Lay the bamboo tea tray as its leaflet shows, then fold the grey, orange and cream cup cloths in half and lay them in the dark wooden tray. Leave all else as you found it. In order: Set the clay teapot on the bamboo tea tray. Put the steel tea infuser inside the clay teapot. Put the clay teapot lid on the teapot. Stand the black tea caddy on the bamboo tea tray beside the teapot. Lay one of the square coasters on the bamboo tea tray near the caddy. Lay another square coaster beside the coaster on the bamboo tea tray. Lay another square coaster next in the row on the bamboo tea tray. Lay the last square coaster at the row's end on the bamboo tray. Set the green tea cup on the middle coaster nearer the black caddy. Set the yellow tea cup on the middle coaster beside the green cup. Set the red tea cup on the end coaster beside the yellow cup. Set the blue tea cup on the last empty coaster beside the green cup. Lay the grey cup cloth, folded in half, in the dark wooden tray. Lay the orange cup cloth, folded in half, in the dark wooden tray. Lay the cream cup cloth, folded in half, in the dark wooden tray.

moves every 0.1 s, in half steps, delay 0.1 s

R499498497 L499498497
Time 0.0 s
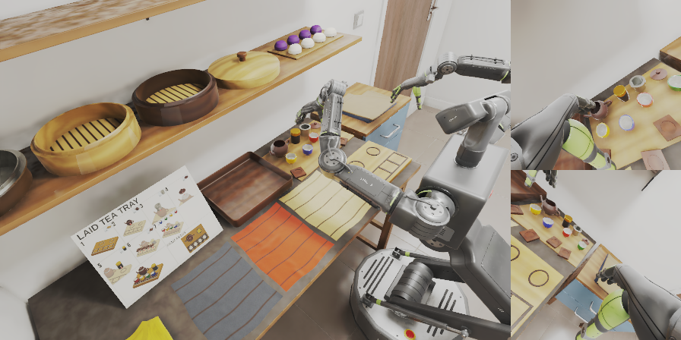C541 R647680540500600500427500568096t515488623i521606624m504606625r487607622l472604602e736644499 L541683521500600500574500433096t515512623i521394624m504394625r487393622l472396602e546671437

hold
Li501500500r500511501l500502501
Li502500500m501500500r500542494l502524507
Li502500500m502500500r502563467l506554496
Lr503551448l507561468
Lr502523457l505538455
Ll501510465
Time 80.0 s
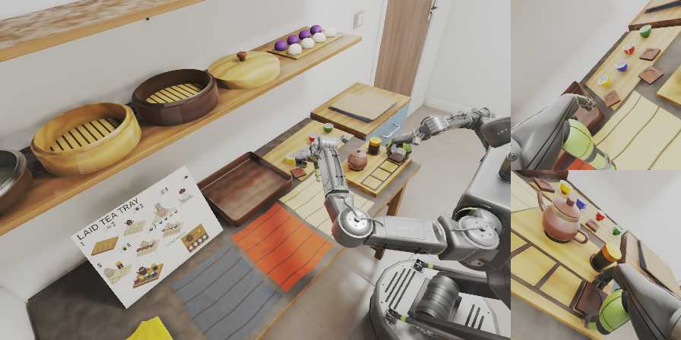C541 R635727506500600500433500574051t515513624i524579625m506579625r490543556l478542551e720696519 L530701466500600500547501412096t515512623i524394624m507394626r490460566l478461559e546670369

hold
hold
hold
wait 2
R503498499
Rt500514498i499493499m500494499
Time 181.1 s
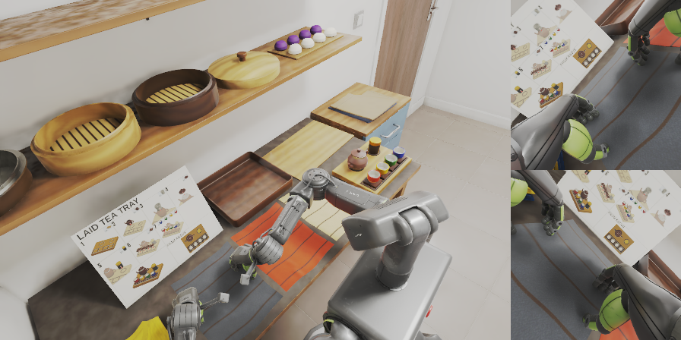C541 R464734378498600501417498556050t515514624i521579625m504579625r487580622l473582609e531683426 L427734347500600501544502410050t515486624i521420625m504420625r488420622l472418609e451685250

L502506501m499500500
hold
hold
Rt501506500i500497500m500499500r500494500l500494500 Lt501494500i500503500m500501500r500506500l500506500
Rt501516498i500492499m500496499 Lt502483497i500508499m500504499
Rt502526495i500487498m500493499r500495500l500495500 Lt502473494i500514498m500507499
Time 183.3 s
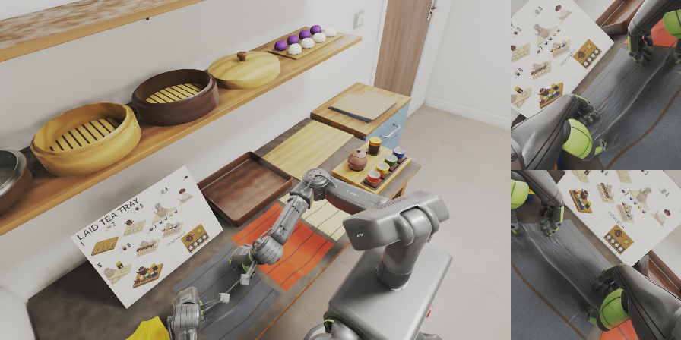C541 R463734378498600502417497556034t515524623i521574625m504573625r487573622l472575610e531683426 L427734348499600502543502410035t515476624i521426625m504428625r488426622l472425609e451685250

Rt501513498i500493499m500496499 L504506498t500490499i500505500m500504500l500505500
Rt502526493i500486497m500493498 Lt502477494i499513498m500508498
R502506501t503532489i500484496m500491498 Lt503466488i499519496m500511498
Rt503526489i499485496m500491498r500497500l500497500 L500504500t504469486i499520494m500510497r500503500l500503500
Rt501509497i499492498m500494499r500495500l500495500 Lt501487495i500512497m500507499r500505500l500505500
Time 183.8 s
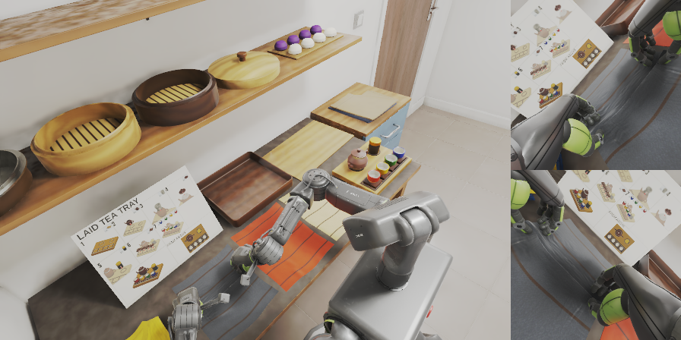C541 R463735378498600501417498556004t517545618i521563623m504567623r487568622l472570610e531684426 L427734348499600502543502410008t517457619i520434624m504434623r488431622l472429609e451685250

R504502500t499496504i500498501m500497501r500495500l500494500 L502502497t500503503i500505499m500503500r500506500l500506500
R504504500t498473509i501510503m500507503r500504499l500503500 L502504497t499509506i500502501m500500502r500505500l500505500
R502498501500500500500i501512504 L502498501500500500500t499511506i500500501r500504500l500504500
Ri501514503m499509502r500505500 Lt499507504i500501501m500500501r500504500l500503500
Rt499487502i500511502m499506502 Lt500502501i500502500m500502500l501503500
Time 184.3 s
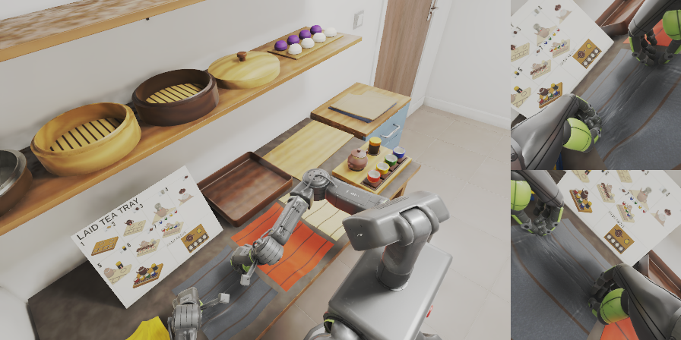C541 R464734378498600502417497556015t516535623i521564624m504566624r487568621l472569610e531683426 L427734347499600502543502410000t517454620i520440624m504439624r488438622l472437610e451685249

Rt500490501i500509501m500501500 Lt500498500r500503500
Rt500491501m500499500 Ll500502500
Lt500499500
Ri500503500 Lt499503501r500501500l500502500
Lt499504502i500500501m500500501
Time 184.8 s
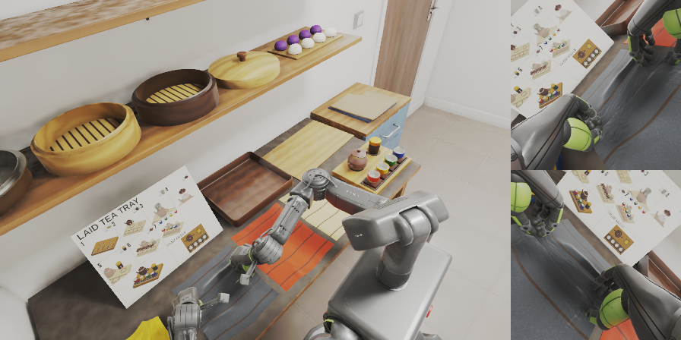C541 R463734378498600502417497556032t515524624i521573626m504569625r487570622l472571610e531683426 L427734348500600502543502410000t516456621i520441624m504441624r488443622l472441610e451685250

Rt499495501i500501500 Lt499505502i500499501
Ri501500500 Lr500501500
Ri500499500 Lm500501500r500502500l500501500
Ri500498500
Rt499496501i500497500 Lt500503501m500500501
Ri500497500 Lt500504501
hold
R504506500
Rt500505499i500496499m500498500r500493500l500494500 Li501498500
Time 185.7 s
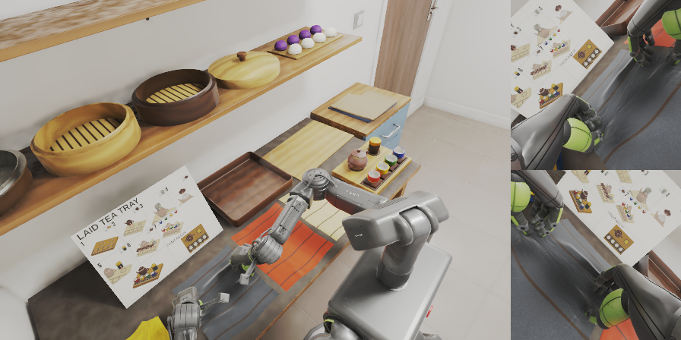C541 R463734378498600501417498556030t515524625i521569626m504569625r487570622l472571610e531683426 L427734348499600502543502410005t516461623i520441625m504442625r488445622l472443609e451685250

Rt501520494i499489497m500494498
Rt503533488i499482495m501491497
R502504501t503532487i499484495m501491497 Li500500501
Rt503525487i500486494m500491497r500498500l501498500 Lt500503501
R503502499t503517492i500487495m500493498r500496500l501496500
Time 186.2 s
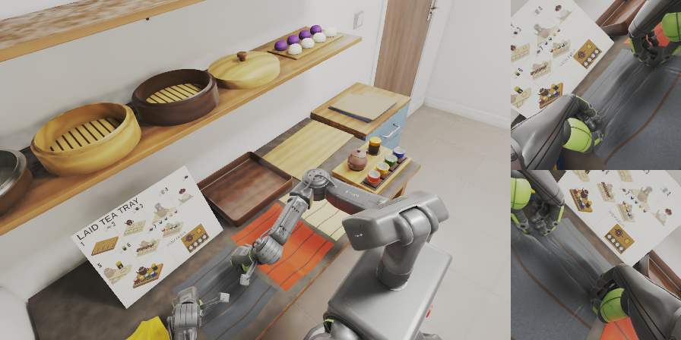C541 R463735378498600502417498556000t516549617i520557623m505561623r487563622l472565610e531684426 L427734348499600502543502410006t516461623i521439625m504442625r488445622l472443609e451685250

Rt502512495i500488496m500494499r500496500l500496500 Ll500501500
R503504499t499478509i500507503m500505504r500502500l500502500 Lt500501501
Rt499486508i500503502m500501503r500495500l500494500
Rt500489507i500501502m500499502 Lr500501500
R500506500 Li500501500m500501500l500501500
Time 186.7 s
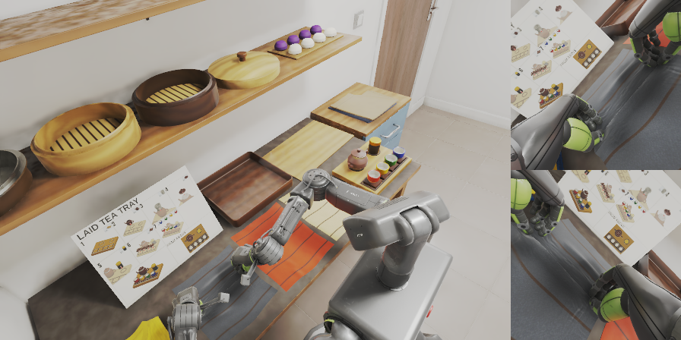C541 R463735378498600502417497556000t515543622i521557624m504557624r487559622l472560610e531684426 L427734348499600502543502410006t515461624i521439626m504442625r488445622l472443609e451685250

R502506501t500499502i500498501m500497501r500494500l500493499 Lt500501500
R502506501t501500502i500497501m500496501r500494500l500494499 Lr500501500
Rt501501501i500496500m500496500r500494500l500494500
R503506499t501503501i500495500m500495500r500495499
R503506499t501504500i500494499m500494499
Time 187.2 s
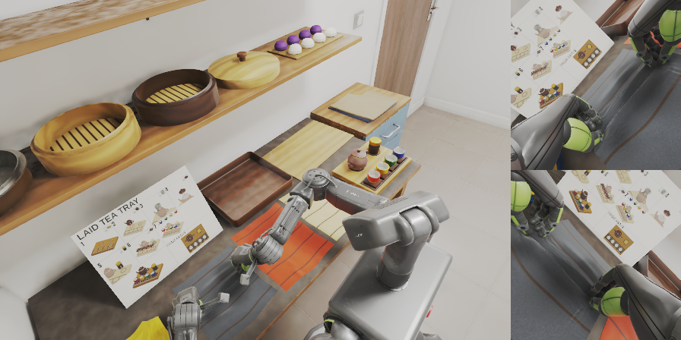C541 R463734378498600502417497556000t514544624i521554626m504554626r487549622l472550609e531683426 L427734348499600503543503410006t515461624i521440626m504442625r488446622l472444609e451685250

Ri500493499m500494500
R502504501t501509498i499494498m500498499
Rt503526489i498486494m500494496
Rt506541478i497478489m501490493
Rt508545472i497474487m501487493
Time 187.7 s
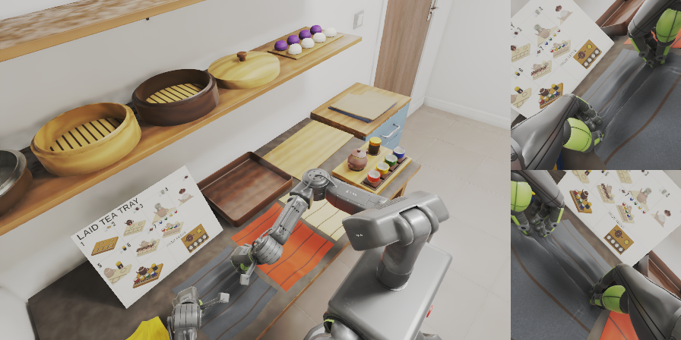C541 R463734378498600502417498556000t514548624i522552626m503551625r487547621l472549610e531683426 L427734348499600503543503410006t515462624i521440626m504442625r488447622l472444609e451685250

R504504500
Rt508539474
R502506501
Ri496473486
Rt506540474
R502504501
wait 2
Lt500492498i500505498m500502499
Lt502478491i499512495m500506497
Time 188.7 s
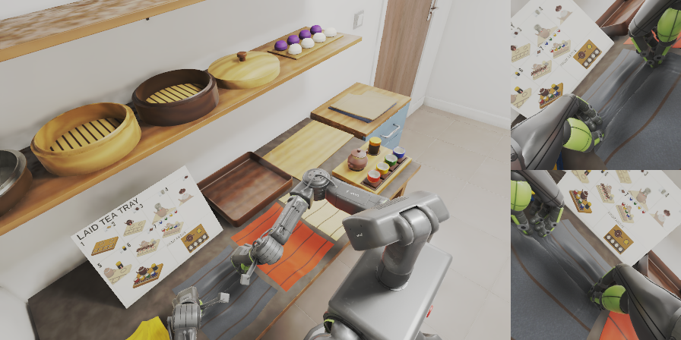C541 R463734378498600502417497556000t516550623i523553626m507550625r487547621l472549610e531683426 L427734348499600503543503410006t515462624i521440626m504442625r488447622l472444609e451685250

L503504499t505466481i499519491m500510495
Lt505468479i499518491m501510495
L503502499t506472482
Lt500511506i499499502m500500503r500504500l500504500
R502498501500500500500 L500498500t500509506i501500502r500505500l500506500
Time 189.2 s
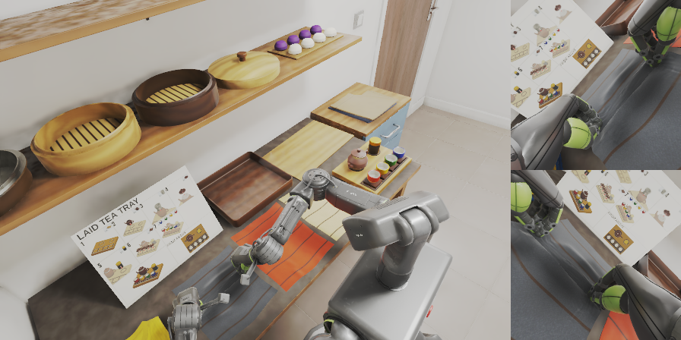C541 R463734378498600502417497556000t516550623i523553626m507550625r487547621l472549610e531683426 L427734348500600502543502410000t515448619i520444624m505447623r488447622l472444609e451685250

Lt500506504i501501501m499502501r500506500l500506500
Lt500500502i500505500m500505500
Li500505500
Li500505500m500505500
L500502500i500507499
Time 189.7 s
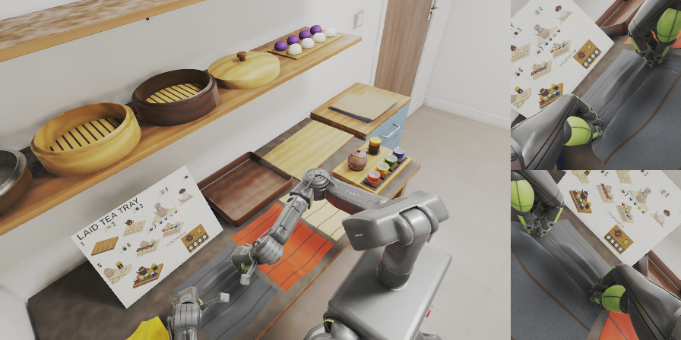C541 R464734378498600502417497556000t516550623i523553626m508551626r487547621l472549610e531683426 L427734348499600502543502410000t515455625i521446626m504450626r488453622l472451610e451685250

R502492501 L501496498t501492498m500502499
R502486501 L501490498t503474489i498515494m501507496
R500482500 L503484499t505459478i497522489m501511493
R503480499 L503480502t507454471i497525486m502513492
R503480499 L503480502t507456472
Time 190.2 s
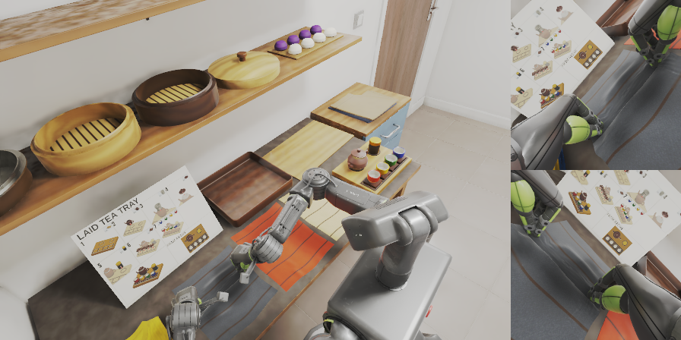C541 R463732378498600502417497556000t516550623i523553626m508551626r487547621l472549610e531682426 L427732347500600502543502410000t514453625i521448626m505451626r488453622l472451610e451685250

R502480501t499494501i498497499m496500500r500504500l500504500 L502480501t507458473i496526486
R502482501t499493501 L502480501t501506501i499502499m501498500r500496500l501496500
R503482499 L502480501t502510502
R503482499t502508496i499491496m500497498 L503482499
R502484501t502511495i499490496 L503484499t502493496i498512496m500502498
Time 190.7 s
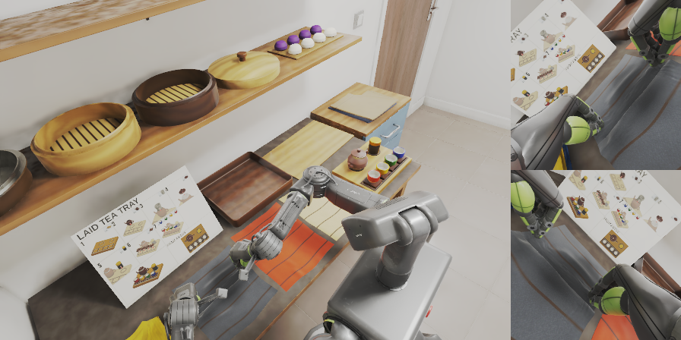C541 R463727378498600502417497556000t514546624i521553626m504550626r487551621l472552609e531680426 L427727348500600502543502410000t514450623i522446626m504452625r488451622l473448609e451684250

R502490501 Lt502486493i498514495m500503498
Rt502508496i499492497m500498499 L502496501t501492495i499511496m500501499
Rt501501499i499496499m499500500 Lt501501499i499505498m500499500
Rt500498500i500497499 Lt500506501i499502500m499497502
Lt499504501i499502500m499497502
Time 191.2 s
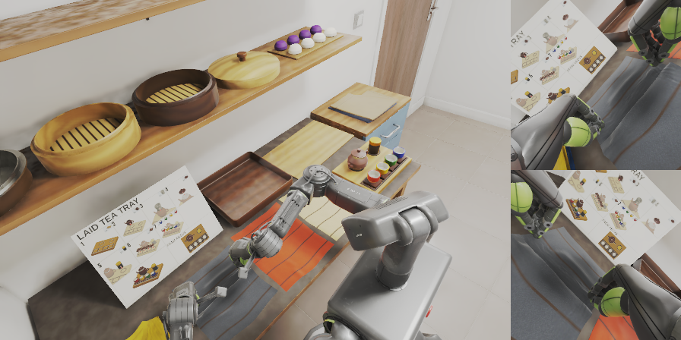C541 R463725378498600502417498556000t514547623i522552626m504550625r487551621l472553610e531679426 L427726348500600502543502410000t514451621i523448626m504452624r488449622l473447610e451684250

Ri500498499m500501500 Lt499503500
Rt500498500i499500500m499503501r500502501l500502500 Lt499505501i500501500m499495502r500498500l499498500
Rt500485502i501512502m499515502r500512502l497512502 Lt499519503i502487503m497483504r499486502l497487502
R502498501499502502500t500467502i501529502m499531503r499529502l498527502 L503496499500498500500t499536503i502471503m498469505r499470501l498473502
R502498501499504502500t500462500i501532500m501531500r500530500l501531500 L503496499500496500500t500540501i501466500m499466501r500468499l499469500
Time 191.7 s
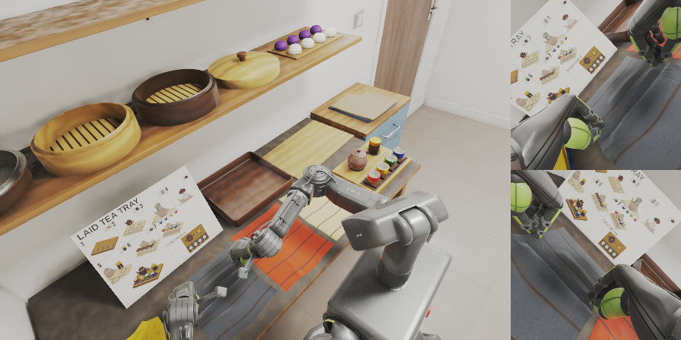C541 R463725378498600502417497556000t514541623i522555626m502555626r487554622l471556610e531679426 L427726348500600502543502410000t514457622i523445627m502447626r487445622l471443610e451684250

R503498502499504502500t500473499i498521499m502519499r501520499l502520498 L503498499500494500500i499477498m500478498r499478498l502479498
R502498501497504501500i498513498m502512498r501512498l503513497 L500498500501494498500i498485497m502486497r501488498l502488497
R502498501497506501500t501496500r500507499 L500498500501492498500t500504500i498496498m502494498l502494498
R502498501497508501500i500503499m500504499 L501498498501492498500
R502498501499508502500 L503498499501492498500t501499500
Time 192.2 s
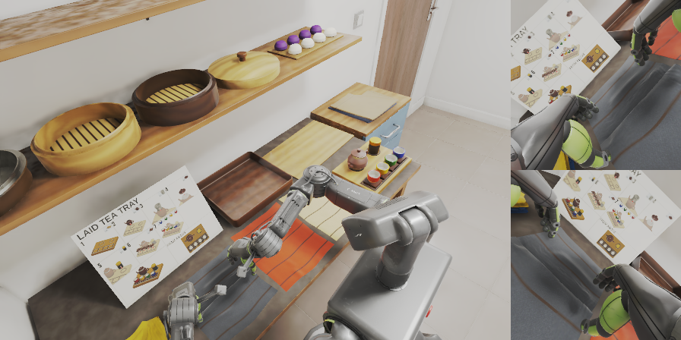C541 R463725379497600500420498560069t514504624i522589626m504588626r488587622l473588610e531680426 L427726347501600503548502412071t514497623i523409627m503412626r487412621l472411609e451684250

R503498502499508502500t500501500i499499499r500501500 L501496498501490498500t501499500m501500500
R502498504497508501500t500501500 L501496498501490498500i499500500
R501498503497508501500 L501498498501490498500t501499501i499501500
R501498503497508501500 L503498499501490498500
R502498501497508501500 L501498498501492498500i500501499
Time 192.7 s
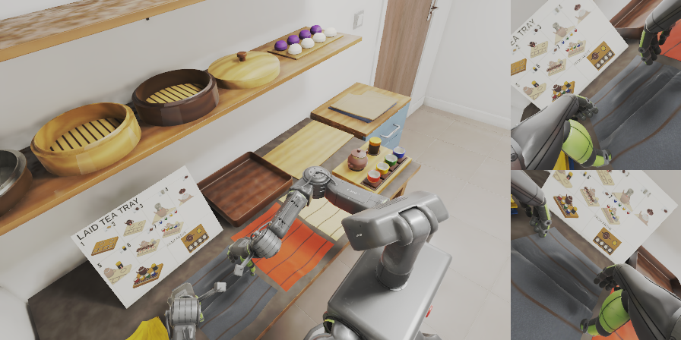C541 R463725379496600498425498566069t515505624i521588625m504589625r487589622l473590609e531680426 L427726347503600504556502417070t515496624i521411626m504411626r488411621l473410609e451684250

R502500501497508501500 L501500498501492498500
R502504501499506502500 L503504499501492498500
R503506502499504502500 L503506499500494500500
R503506502497504501500 L500506500500494500500
R502506501497504501500 L502506501
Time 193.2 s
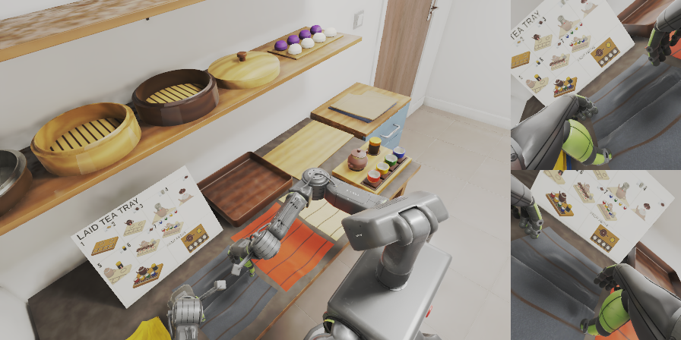C541 R463727379495600497429499570068t515505624i521588625m504589625r487589622l473590609e530682425 L426727347504600505562501422068t515495625i521412625m504411626r488411621l473410609e451684249

R502508501499504502500 L503508499500498500500
R502510501 L503510499500498500500
R503510499e500498500 L503510499
R503508499 L502508501
R502508501 L502508501
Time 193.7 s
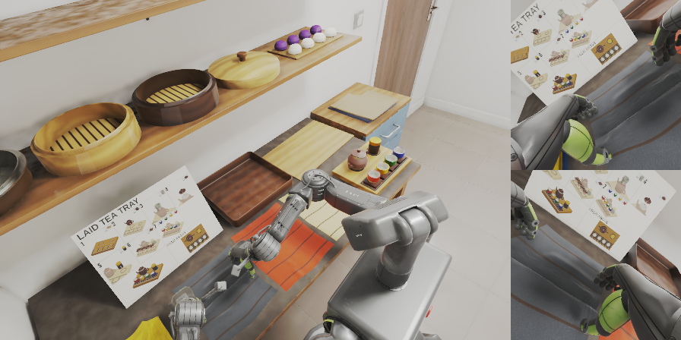C541 R463729379494600496431499572068t515505624i521588625m504589625r487589622l473590609e530683425 L426730347504600505564501423068t515495625i521412625m504411626r488411621l473410609e451685249

R502508501 L502508501
R502506501 L503506499
R503504499 L503504499
R504502500 L503502499
hold
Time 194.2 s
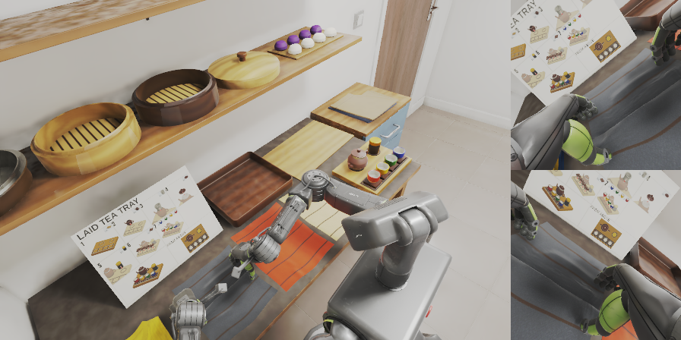C541 R463732379494600496431499572068t515505624i521588625m504589625r487589622l473590609e530684425 L426732347504600505564501423068t515495625i521412625m504411626r488411621l473410609e451685249

R502500501
L502498501
hold
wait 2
R503500499 L504500500
R503504499 L504504500
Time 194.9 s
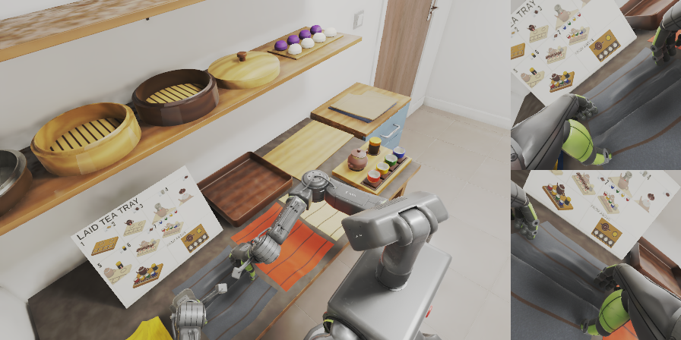C541 R463732379494600496431499572068t515505624i521588625m504589625r487589622l473590609e530684425 L426733347504600505564501423068t515495625i521412625m504411626r488411621l473410609e451685249

R502506501 L502506501
R502504501 L502504501
R502504501 L503506499
R503504499
R501506498 Lm500499500
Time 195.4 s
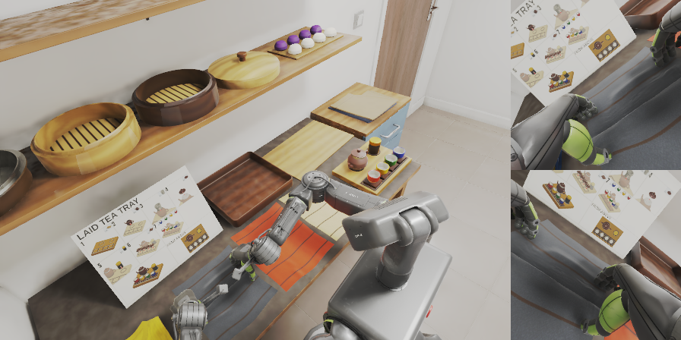C541 R463734380494600496431499572068t515505624i521588625m504589625r487589622l473590609e530685425 L426734347504600506564502423068t515495625i521412625m504412625r488411621l473410609e451685249

hold
R502506501m501500500
L502506501t499501499
R503504499m501500501
hold
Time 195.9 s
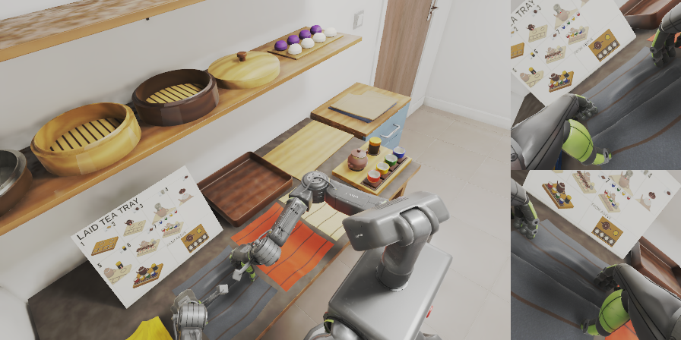C541 R463734380493600497431498572068t515505624i521588625m504589624r487589622l473590609e530685425 L426734347504600505564502423068t515495624i521412625m504412625r488411621l473410609e451685249

Lm500499501
R501506498
hold
Lt500500501m500499502
hold
Rm500500501
R501506498499498497500m500500502 L503506499m500498501
R501506498502496497500 L503506499497502501500
R501506498504496498500 L503506499498504503500
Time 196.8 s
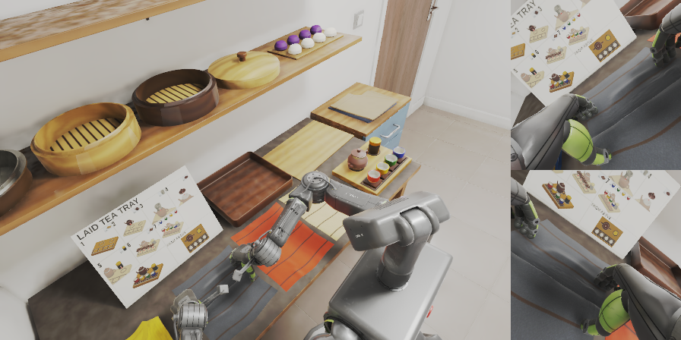C541 R463734379493600497431497572068t515505624i521588625m504589625r487589622l473590609e530685425 L426734347503600506564503423068t515495625i521412625m504412626r488411621l473410609e451685249

R501506498505496498500m501500501 L503506499499504506500t499500500
R503506499504496498500 L503506499499504506500m500498500
Lm500500499
R502506501
R502504501
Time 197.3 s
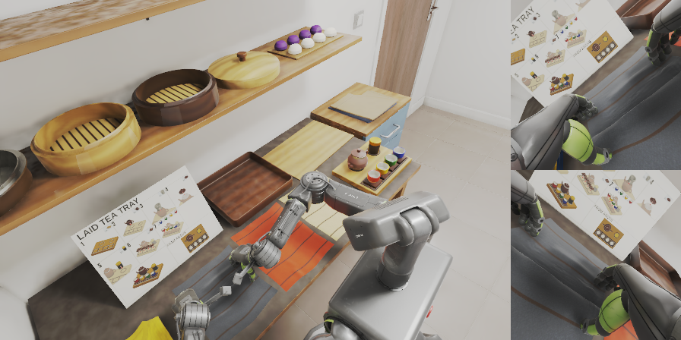C541 R463734379495600501429496570068t516505624i521588625m504589626r487589622l473590609e529684424 L427734347499600505562504421069t516495625i521412625m504410626r488411621l473410609e451685249

Lt497501499m500501500
Rm501501499 L501504498
R502506501
hold
Rm499500500 Lt497501500
hold
Rt499500501
L500504500t496501500
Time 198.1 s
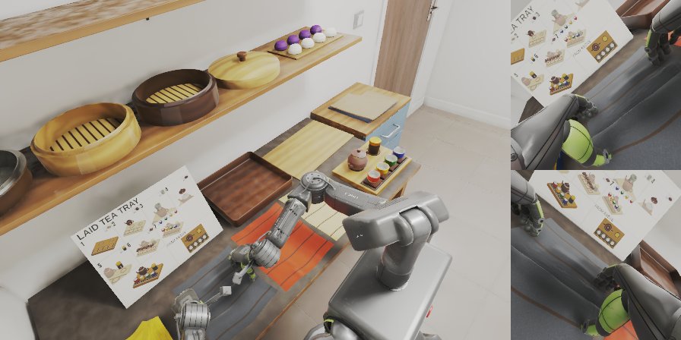C541 R463734379495600500429496570069t515505624i521588625m504589625r487589622l473590609e529684424 L427734347499600505562504422068t516495624i521412625m504412625r488411621l473410609e451686249

L500504500498500499500
R502506501499500497500 L500506500
Rt499499500i500498500r500496500l500498500 L500506500498502499500
R503506499499498497500t500505500i500495501m500498500r500494500l500495500 L501506498496502500500
Rt500512499i500492500m500496500r500494500l500495500 L501506498497500501500
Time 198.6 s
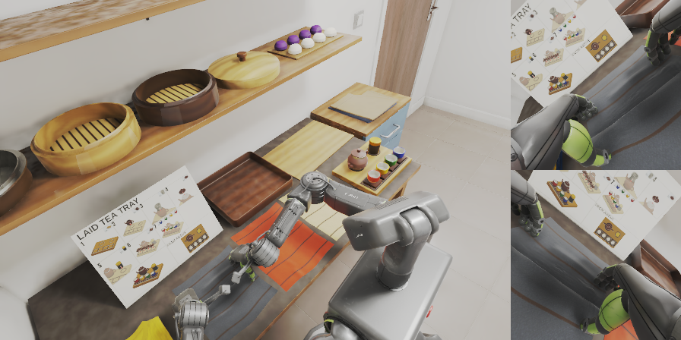C541 R462734379497600499429498570068t515505625i521587625m504589625r487587622l473588610e529684424 L427734347501600503562502421069t514495624i521412625m504412625r488411621l473410609e451686250

R503506502500500500500t501517499i500491500m500494500l499499499
Rt500512499r500497500l499500498 Lt499500500m500499500
R502506501i500495500m500492500r500494500l499497498 Lt499500500
Rt500504500i500496500m500492500r500492500l499494498 Lt499500501
Rt500502500r500493500l500495499 Lt500500501
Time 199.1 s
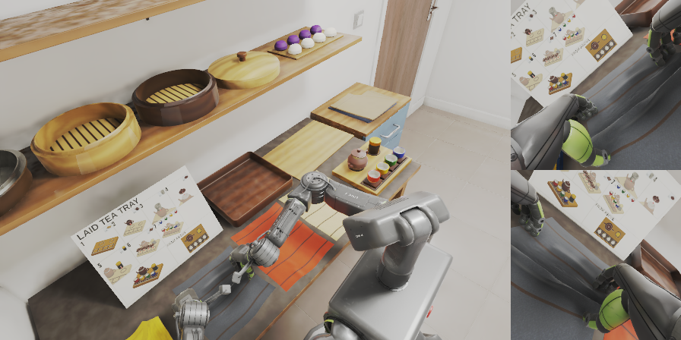C541 R463734379497600499428498570049t515516624i521577625m504584625r487579622l473579610e529684424 L427734347500600503562502421069t513495624i521412625m504411625r488411621l473410609e451686250

Rm500494500r500495500l500496500 Lm500500501
Rt500501500i500499500m500495500r500496500l500497500
Rl500497500 Lt501501500i500502500r500505500l500503500
Rr500498500 Lt501495500i500505500m500502500r500507500l500506500
Rm500497500r500498500 Lt502489500i500508501m500503500
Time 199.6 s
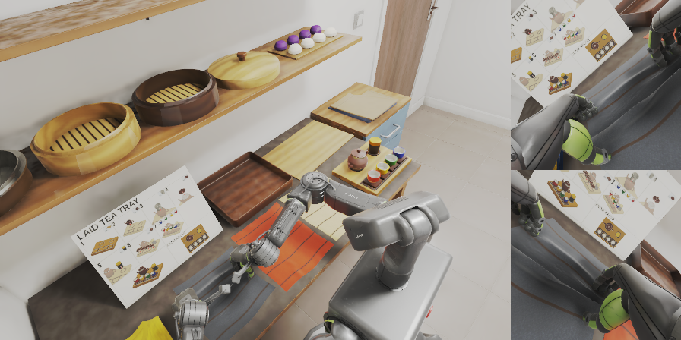C541 R463734379497600499428498570045t515516624i521574625m504579625r487572622l472573609e529684424 L426734347500600503562502421068t514495625i521413625m505412625r488413621l473412610e451686250

Rr500499500 Lt502487500i500507501m500504500l500503499
Rt500499500i500502500m500499500r500503500l500503500 L500508500498500499500t501491500i500501500m499502500r500498500l500497500
Rt500496500i500507500m500503500r500510500l500509501 Lt501500500i500494500m499499500r500494500l500493500
Rt500492500i500511500m500507500r500513500l500515500 Lt500506499i500490499m499496500r500492500l500493499
Rt500491500m500508501r500512500 Lt501507499i500490499r500494500l500497499
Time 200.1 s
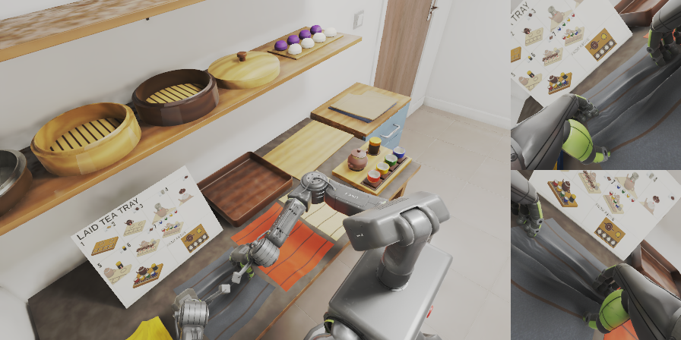C541 R463734379497600499428498570047t515516624i521578625m504579625r487577622l472579610e529685424 L426734347501600502562501421062t514491625i521416626m504413625r488413621l473411609e451686250

Rt500490500m500508501 Lt501507499i500493499m500495500l500498499
R503508499t500491500m500507501 Lt501506500i500498500m500495501
Rt500492500m500508501 L503506499t501505500m500494501l500499500
R502506501 Lm500494501l500501501
Lt500503500i500501500m500494501l500500501
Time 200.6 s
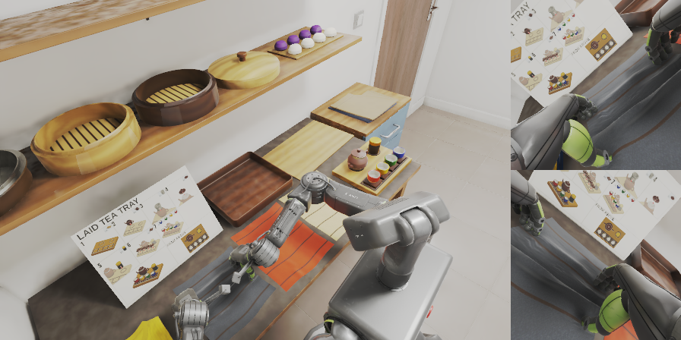C541 R463734379497600499429498570061t515509624i521585625m504585625r487586622l472588609e529685424 L426734347501600502562502421073t515498624i521408625m504412625r488409621l472407608e451686250

Rt500489499i500507500m500513501r500506500l500506498 Lt500509500i500495501m499487501r500493500l500494498
R502506501t500477497i500518500m501528499r500517500l500515494 Lt500519496i500486499m499475499r500488500l500488494
Rt500474494m501532498r500519500l500514494 Lt500519495m499472498
Rt500488497m501530496l500510495 Lt500510497m500476497r500493500l500493496
Rt500502501i500504499m500518496 L499506502t500499501m500487498r500495500
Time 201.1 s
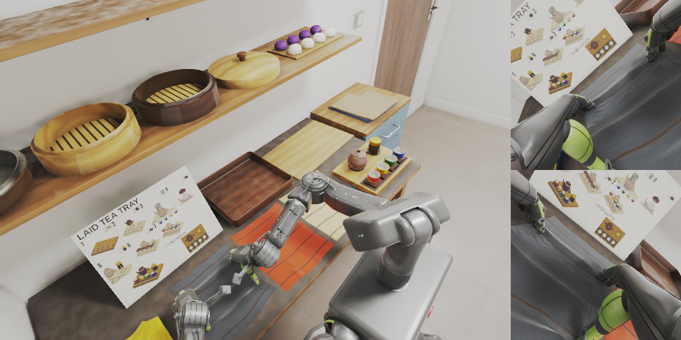C541 R463735379497600500428498570096t515482621i521603625m505611624r487604622l472602604e529685424 L427734347500600503562502421096t515517621i521396624m504388624r487398621l472397603e451686250

R501504503t500507503i501504499m500504499 L501504503t500495502i500499500m500495499r500496500l500499500
Ri501504498m499489503 L502504501t500495502m500499500
R501506503t500504502i501504499m499485504 L502506501m500503501
R501506503m499488503 Lt500496502m500506501
Rt500505502m500490502 Lt500495501i500501500m500508501
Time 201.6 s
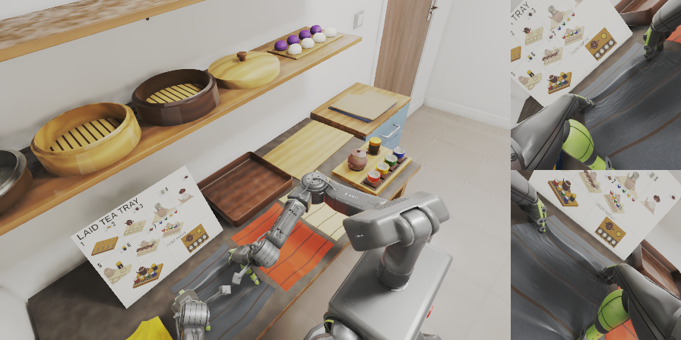C541 R463735379497600500428498570096t515484622i521607624m504615623r487606622l472605602e529685424 L426735347500600503562502421096t515515622i521394624m504382623r487393621l472396602e451686250

Rt500506502i500499501m500489502 L502508501t500494502m500509502
Rt500507502m500488502 Lm500509502
Ri500498501m500488503 Lt500494502m500510502
Rt499507502m500488503 Lm500511502
L503508499t500493502m500512502
Rm500489502 Lm500512502
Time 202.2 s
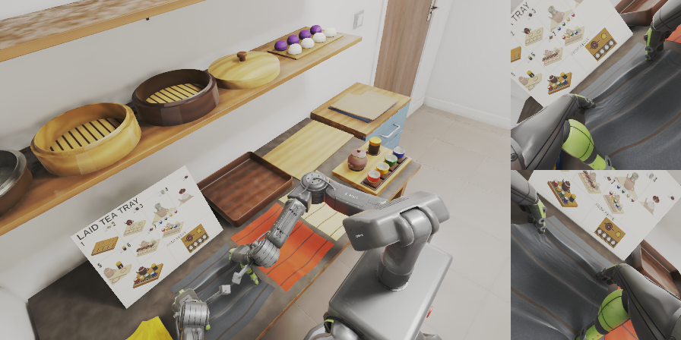C541 R462735379496600500428497570096t515487623i521606624m504609625r487606622l472605602e529685424 L426734347500600503562502421096t515514622i521394624m504388624r487393621l472396602e451686250

Rm500489502 L503508499t501492502m500512502
L503508499m500511503
Rm499489502 Lt501493502m500511503
R504508500 L503508499498500496500t501494502
R504506500
